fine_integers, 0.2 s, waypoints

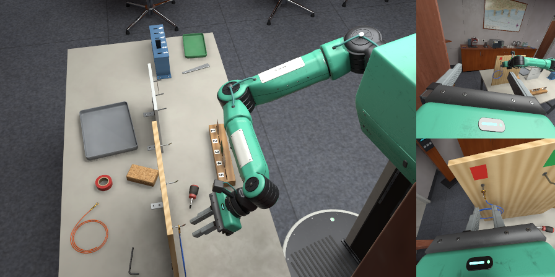R 714 -44 334, 77 -20 -61, -25 -97 0, 28. L 415 384 562, 83 -55 -7, -56 -83 -8, 110. Base. Camera 915 450 1348, -28 -58 -77, -90 43 0
71375,-4423,33371,27008,-3497,13304,2819,41479,38392,56220,19641,-6844,18779,11000,0,0,0

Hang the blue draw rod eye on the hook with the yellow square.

73185,-5103,33313,27016,-3639,13176,2019,41495,38398,56216,19639,-6856,18789,11000,-1,-7,0
